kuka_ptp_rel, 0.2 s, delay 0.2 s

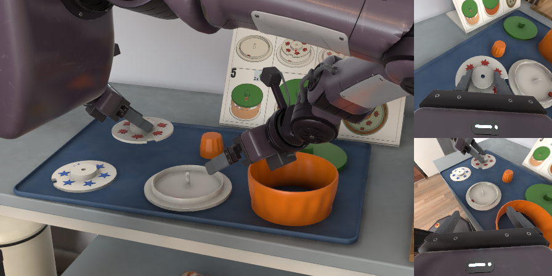R joints -20 83 -16 124 -23 12 -135, 375 -180 135, 31 73 -61, 92 -39 0, 110. L joints 52 59 -91 110 -9 -26 -107, 515 121 90, 61 -41 -67, -56 -83 -1, 50. Torso joints 736. Base. Camera -477 -595 599, 79 45 -41, 48 -87 -2

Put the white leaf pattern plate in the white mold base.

R: PTP_REL {A1 -0.08, A2 0.10, A3 0.03, A4 0.05, A5 0.10, A6 0.01, A7 0.04}
L: PTP_REL {A1 0.91, A2 -2.88, A3 -0.45, A4 0.03, A5 -2.86, A6 2.66, A7 -3.25}
L: GRIP(40.2)
